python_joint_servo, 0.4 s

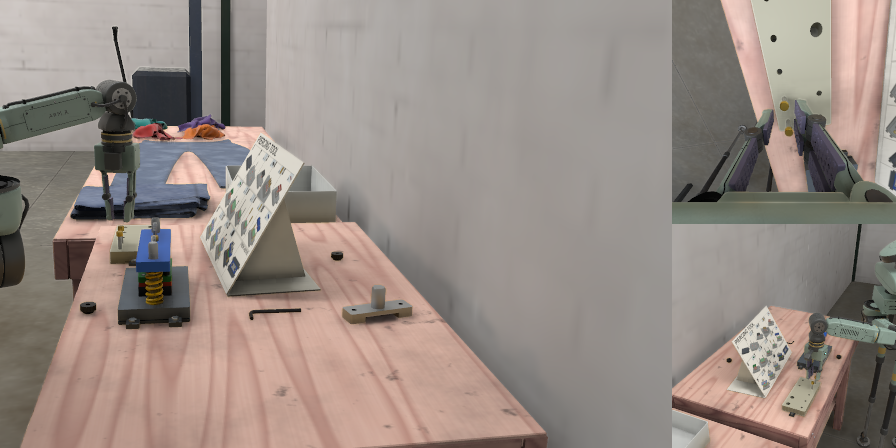R joints -95 105 78 89 -105 -102 126, 576 399 100, 0 0 -100, 84 -55 0, 26. Torso joints 603. Base. Camera 48 -1152 497, 56 79 -25, 82 -57 4
arm.servo_j([-1.661, 1.830, 1.354, 1.555, -1.835, -1.786, 2.198])
arm.gripper.move(0.026)
torso.move(0.603)
base.move(0.000, 0.000, 0.000)

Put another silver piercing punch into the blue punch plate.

arm.servo_j([-1.665, 1.821, 1.358, 1.567, -1.825, -1.778, 2.193])
